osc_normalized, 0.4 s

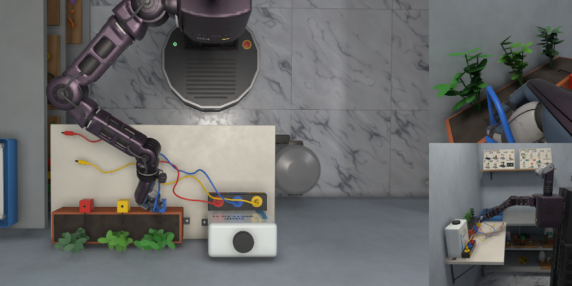R 619 -174 132, 63 48 -61, 61 -79 0, 0, tips 15 31 104, 17 46 106, 5 37 56, -8 34 51, -17 33 46. Base. Camera 397 -21 1207, 2 2 -100, 0 100 2

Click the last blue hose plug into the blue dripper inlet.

[-0.010, -0.004, -0.073, 0.000, 0.000, 0.000, 1.00, -0.001, 0.002, 0.002, 0.002, -0.001, -0.004, 0.000, 0.000, -0.016, 0.000, 0.000, -0.013, -0.003, 0.003, -0.016, 0.000, 0.000, 0.000]
